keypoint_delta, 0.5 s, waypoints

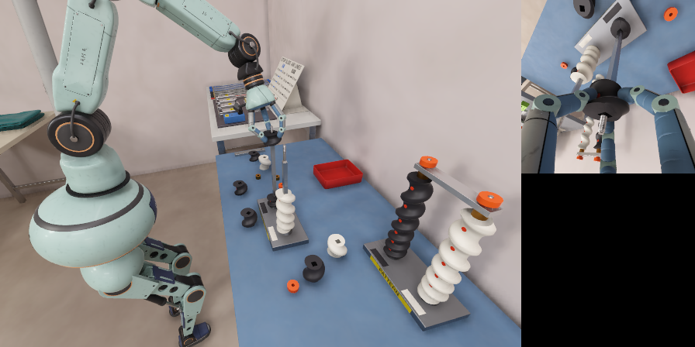R 11 313 673, 26 91 -31, 84 -6 53, 34, tips 0 -24 146, 20 11 145, -24 14 146. Base. Camera 619, -4 56 83, 100 7 0

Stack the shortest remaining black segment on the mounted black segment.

R507521502494500497506499504t500496500i504503500m496503500 B500500500
